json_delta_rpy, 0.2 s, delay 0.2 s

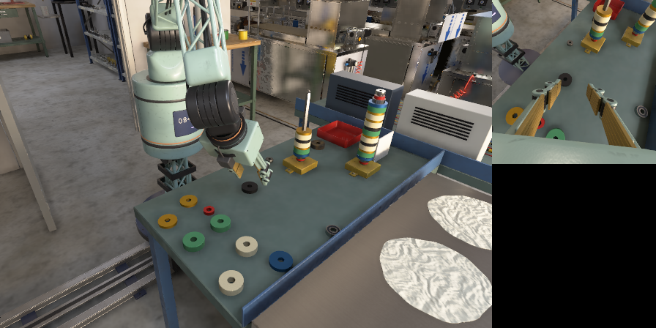R 696 -139 108, -23 54 -81, 92 39 0, 71. Camera 1252 -669 609, -63 58 -52, 67 74 2

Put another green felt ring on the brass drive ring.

{"arm": {"position": {"x": 6.4, "y": -42.7, "z": -13.8}, "rotation": {"roll": 0.3, "pitch": 0.2, "yaw": 2.4}}}
